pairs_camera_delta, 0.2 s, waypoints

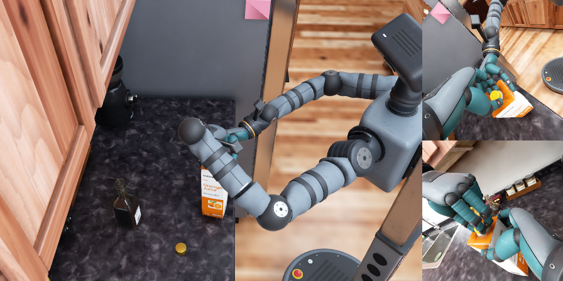R 13 71 1195, -26 89 -37, -96 -20 18, 61, tips 15 9 125, 21 84 125, 4 85 125, -12 85 121, -27 82 109. L 13 47 1161, 0 68 73, -40 67 -62, 17, tips 21 -28 124, 24 -60 124, 7 -60 124, -10 -43 56, -22 -42 51. Camera 1116, 0 -68 -73

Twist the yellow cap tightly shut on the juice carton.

R: position x=+1 y=+0 z=+0 rotation rx=+0.0 ry=-0.2 rz=-0.3 grip=-15 thumb thumb_x=+0 thumb_y=+40 thumb_z=-9 index index_x=-1 index_y=-21 index_z=-3 middle middle_x=+0 middle_y=-11 middle_z=-2 ring ring_x=+0 ring_y=-5 ring_z=+0 little little_x=+0 little_y=+0 little_z=+0 | L: position x=+2 y=-1 z=-1 rotation rx=-0.3 ry=+4.5 rz=+4.6 grip=-15 thumb thumb_x=-9 thumb_y=-36 thumb_z=-17 index index_x=-3 index_y=+17 index_z=-7 middle middle_x=-1 middle_y=+16 middle_z=-8 ring ring_x=+0 ring_y=+0 ring_z=+0 little little_x=+0 little_y=+0 little_z=+0
